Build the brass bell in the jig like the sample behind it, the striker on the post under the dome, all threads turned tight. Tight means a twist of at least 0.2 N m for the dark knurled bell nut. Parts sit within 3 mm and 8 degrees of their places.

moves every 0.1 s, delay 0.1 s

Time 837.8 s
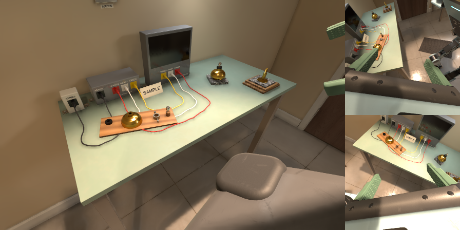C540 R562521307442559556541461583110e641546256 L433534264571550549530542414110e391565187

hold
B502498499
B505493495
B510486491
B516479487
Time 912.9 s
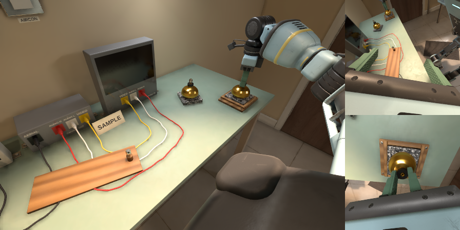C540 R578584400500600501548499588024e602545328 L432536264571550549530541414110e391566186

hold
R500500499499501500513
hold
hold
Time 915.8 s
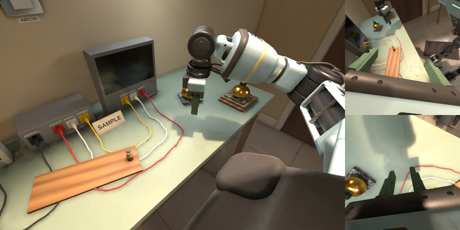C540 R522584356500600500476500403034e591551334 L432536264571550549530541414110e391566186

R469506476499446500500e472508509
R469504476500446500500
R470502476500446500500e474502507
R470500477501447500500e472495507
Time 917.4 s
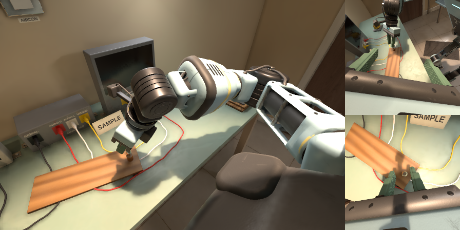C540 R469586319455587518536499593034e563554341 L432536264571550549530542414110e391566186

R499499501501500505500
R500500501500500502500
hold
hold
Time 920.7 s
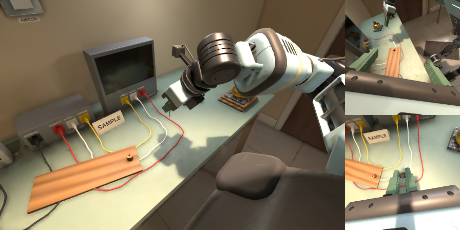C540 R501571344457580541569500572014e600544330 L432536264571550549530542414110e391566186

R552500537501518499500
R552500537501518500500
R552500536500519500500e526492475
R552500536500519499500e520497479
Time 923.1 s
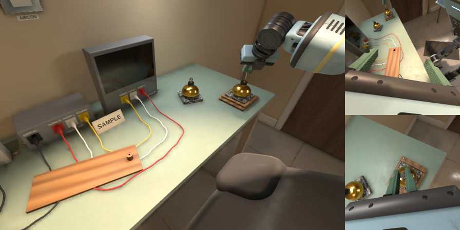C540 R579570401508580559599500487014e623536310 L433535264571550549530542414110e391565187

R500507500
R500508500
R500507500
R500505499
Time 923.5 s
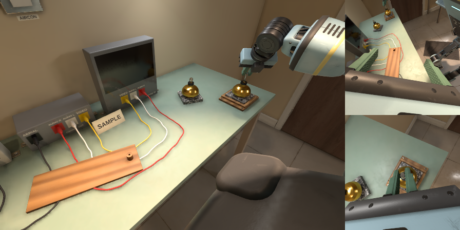C540 R579572401508580559599500487014e623536310 L433535264571550549530542414110e391565187

hold
R500501500
hold
hold
hold
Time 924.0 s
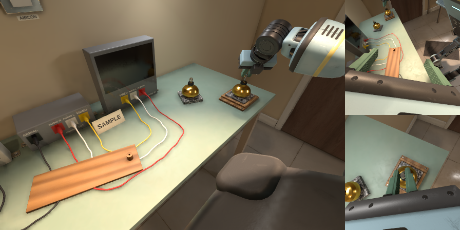C540 R579574401508580559599500487014e623536310 L433535264571550549530541414110e391565187

R500501500
R500504500
R500508500
R500510499
R500508499
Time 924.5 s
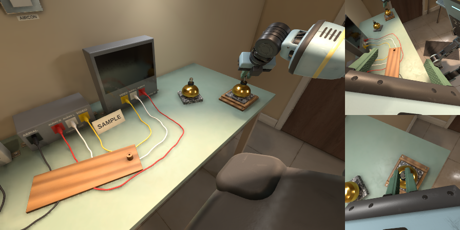C540 R579576401508580559599500487014e623536309 L433535264571550549530541414110e391565187

R500505500
hold
hold
R500500500500500500520
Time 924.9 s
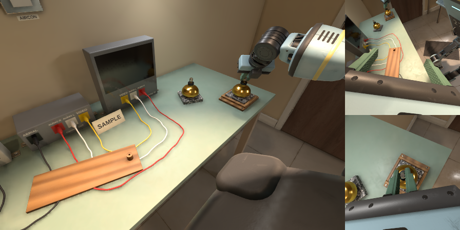C540 R579578401508580559599500487014e623536309 L433535264571550549530542414110e391565187

hold
hold
hold
hold
R500498498
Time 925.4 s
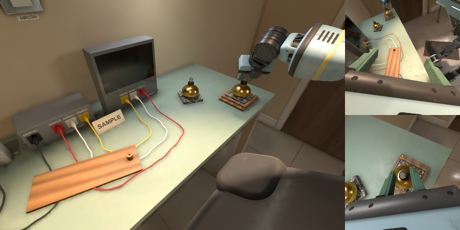C540 R579578401508580559599500487034e623536309 L433535264571550549530542414110e391565187

R499493494
R498484488
R498475481500500500540
R497470476500500500540
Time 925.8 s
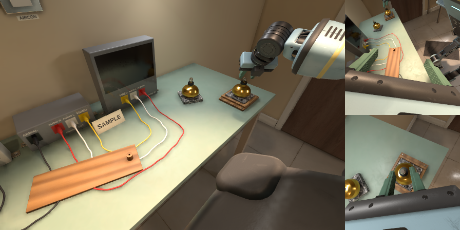C540 R578573397508580559599500487034e624535308 L433535264571550549530541414110e391565187

R497467475500500500540
R497468476500500500540e504502494
R498473480500500500540e503501495
R498483487499500500526e501499498
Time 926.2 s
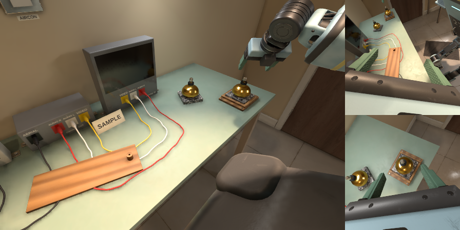C540 R577559387508580560599500487091e627534304 L433535264571550549530542414110e391565187

R499492493
R499497497
hold
hold
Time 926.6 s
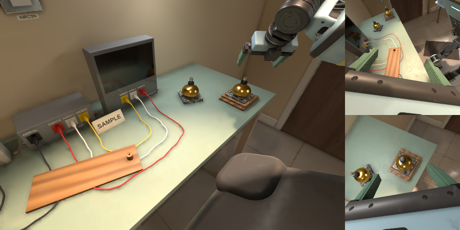C540 R576555384508580559599500487110e627533303 L433534264571550549530542414110e391565187

hold
R500500501
hold
hold
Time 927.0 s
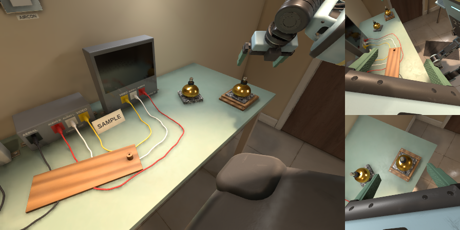C540 R576555384508580559599500487110e627533303 L433534264571550549530542414110e391565187

hold
hold
hold
hold
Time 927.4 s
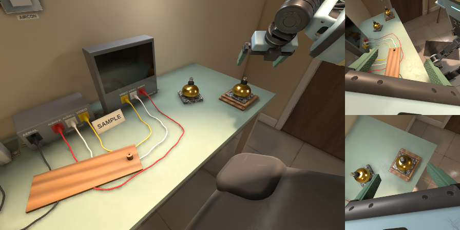C540 R576555384508580559599500487110e627533303 L433534264571550549530541414110e391565187

done
